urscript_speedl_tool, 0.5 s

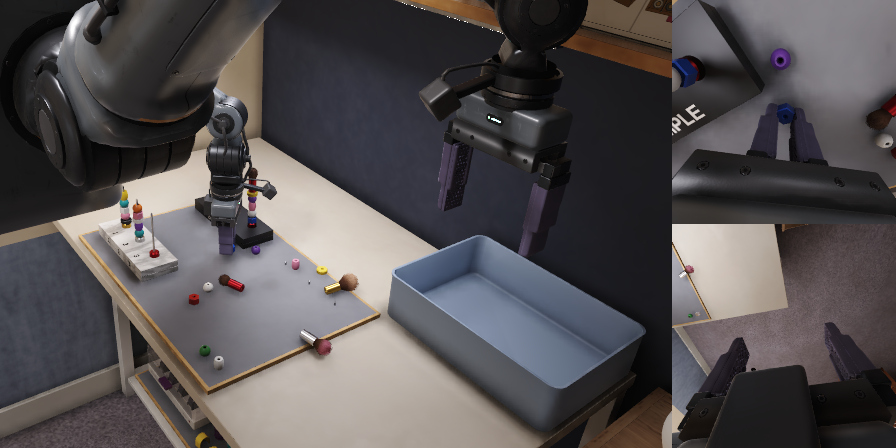R 176 306 573, 0 100 0, 63 0 -78, 94. L -177 758 1212, 0 100 0, -3 0 -100, 19. Base. Camera 792, 4 49 87, 100 -7 0

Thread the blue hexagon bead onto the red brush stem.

speedl(in_tool([0.000, 0.000, 0.000, 0.00, 0.00, 0.00]), a=5) # right
rq_move(0) # right
speedl(in_tool([-0.126, 0.055, -0.151, 0.00, -0.01, 0.30]), a=5) # left
rq_move(215) # left
set_base([0.000, 0.000, 0.000])
